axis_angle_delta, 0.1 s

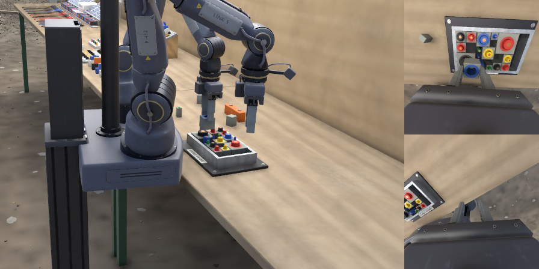R 290 -323 1082, 0 0 -100, -30 -95 0, 33. L 297 73 977, 0 1 -100, 12 -99 -1, 38. Base. Camera -196 -1515 1534, 27 90 -35, 96 -27 5

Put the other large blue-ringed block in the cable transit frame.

right position: 0.0 0.0 0.0
left position: -0.7 -2.8 -0.5; rotation: -0.18 0.04 0.98 2.5; gripper: 2.8
